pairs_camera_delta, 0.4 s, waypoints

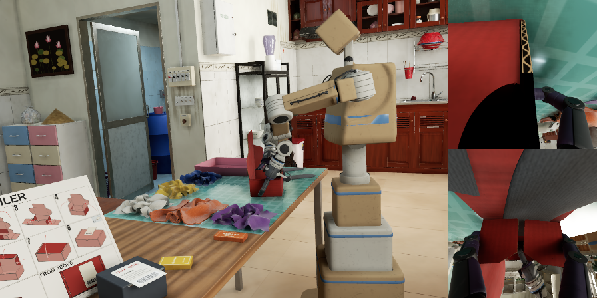R 217 138 1896, -9 78 -61, 98 -4 -19, 126, tips 0 -78 145, 0 72 147. L 153 200 1710, -43 87 23, -19 17 -97, 17, tips 0 16 127, 0 -18 127. Base. Camera 1287, -7 -98 -16

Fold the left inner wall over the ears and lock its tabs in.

R: position x=+0 y=+0 z=+0 rotation rx=+0.0 ry=-0.1 rz=-0.1 grip=-9 thumb thumb_x=+0 thumb_y=+15 thumb_z=+5 index index_x=+0 index_y=-21 index_z=+6 | L: position x=-1 y=+0 z=-2 grip=-17 thumb thumb_x=+0 thumb_y=-6 thumb_z=-1 index index_x=+0 index_y=+9 index_z=-2 | base forward=+0 left=+0 turn_left=+0.0
